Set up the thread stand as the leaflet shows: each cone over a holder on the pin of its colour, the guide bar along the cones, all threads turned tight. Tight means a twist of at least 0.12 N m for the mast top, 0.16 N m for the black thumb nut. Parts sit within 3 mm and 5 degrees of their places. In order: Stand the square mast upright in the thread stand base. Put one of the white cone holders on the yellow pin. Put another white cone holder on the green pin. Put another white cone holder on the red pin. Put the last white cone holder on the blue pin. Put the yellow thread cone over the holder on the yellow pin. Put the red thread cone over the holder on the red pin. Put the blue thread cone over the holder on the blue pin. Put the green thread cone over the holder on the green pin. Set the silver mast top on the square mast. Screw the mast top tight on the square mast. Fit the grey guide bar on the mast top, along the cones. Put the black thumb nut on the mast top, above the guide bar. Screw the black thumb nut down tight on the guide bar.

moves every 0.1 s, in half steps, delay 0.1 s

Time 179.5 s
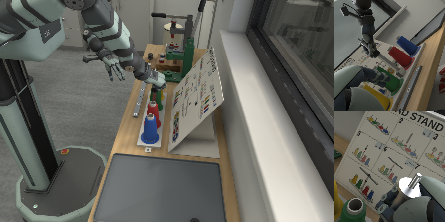C539 R496631446493589546600506503000t524543598i522546604m505554606r492536547e452532385 L449650488535587464439550562080t513511603i520411604m505411605r492466556e422577570

R496498498i494484492
Rt496523479
Ri494485492
Rt497522480
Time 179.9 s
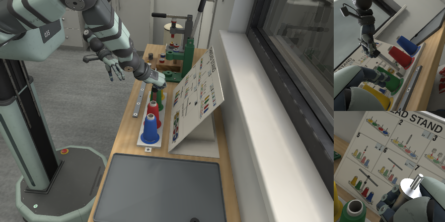C539 R496631446495588547600504503000t522543596i522546604m505551605r492536547e452532385 L449650488535587464439550562080t513511603i520411604m505411605r492466556e421577570

Ri493486493
Rt499518483i491489495m499480489
R494498486494498510500t498505492i496500501m499491496
R495498476492498516500t500494497i502505503m501500500
